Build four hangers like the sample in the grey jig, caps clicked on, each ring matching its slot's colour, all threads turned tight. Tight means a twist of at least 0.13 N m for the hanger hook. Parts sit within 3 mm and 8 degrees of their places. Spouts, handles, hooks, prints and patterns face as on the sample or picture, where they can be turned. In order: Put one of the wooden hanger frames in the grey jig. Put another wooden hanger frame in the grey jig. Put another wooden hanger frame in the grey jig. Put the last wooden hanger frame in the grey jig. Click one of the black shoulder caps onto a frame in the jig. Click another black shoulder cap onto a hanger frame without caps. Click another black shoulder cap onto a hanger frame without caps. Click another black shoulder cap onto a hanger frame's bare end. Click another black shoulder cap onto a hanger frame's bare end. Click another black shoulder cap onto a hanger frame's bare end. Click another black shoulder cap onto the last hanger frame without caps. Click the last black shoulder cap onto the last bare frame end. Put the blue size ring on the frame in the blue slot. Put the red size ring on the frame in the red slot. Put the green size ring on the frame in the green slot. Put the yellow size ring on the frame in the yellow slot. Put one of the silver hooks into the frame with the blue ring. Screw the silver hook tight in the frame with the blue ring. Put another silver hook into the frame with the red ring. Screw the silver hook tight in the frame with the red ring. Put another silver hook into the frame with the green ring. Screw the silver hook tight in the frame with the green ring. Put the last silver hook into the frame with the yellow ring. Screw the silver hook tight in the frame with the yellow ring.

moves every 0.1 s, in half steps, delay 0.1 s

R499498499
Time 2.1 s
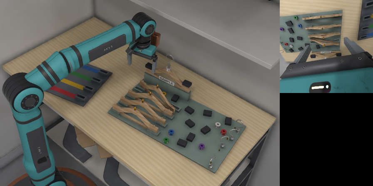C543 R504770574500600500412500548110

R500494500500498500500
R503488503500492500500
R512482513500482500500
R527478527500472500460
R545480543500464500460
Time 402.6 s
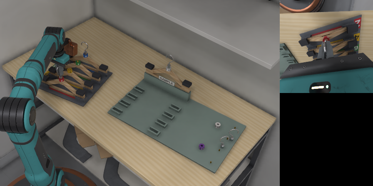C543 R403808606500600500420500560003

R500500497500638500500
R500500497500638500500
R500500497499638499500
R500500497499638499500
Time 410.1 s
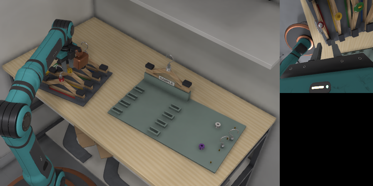C543 R418795599499600500560500580032

R636496436500492497500
R636498436500492497500
R636498436499492499500
R636498436499492499500
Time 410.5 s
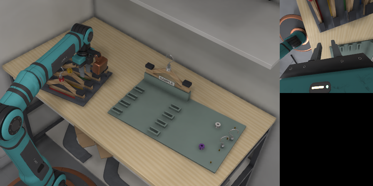C543 R440794589499600501556500583032

R636500436499492499500
R636500436500492497500
R638500434500492497500
R638498434500492497500
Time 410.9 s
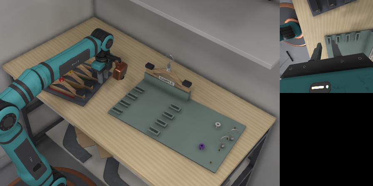C543 R462794579499600501552500585032

R638498434497490497500
R636498436497490497500
R636498436499492499500
R636500436499492499500
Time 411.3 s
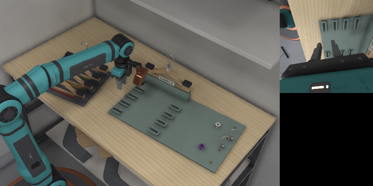C543 R484794568499600500548500588032

R636500436499492499500
R637500437500492497500
R637500437500492497500
R636498436499492499500
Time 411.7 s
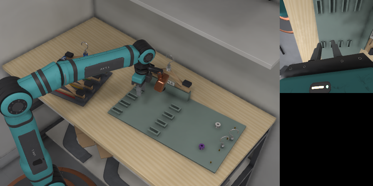C543 R506794558499600500544500590032

R636500436499492499500
R636500436499492499500
R635500437499492499500
R635498437499490499500
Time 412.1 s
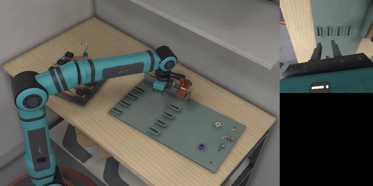C543 R528794548499600501540500592032

R635498437499490499500
R635498437499492499500
R635500437499492499500
R635500437500492497500
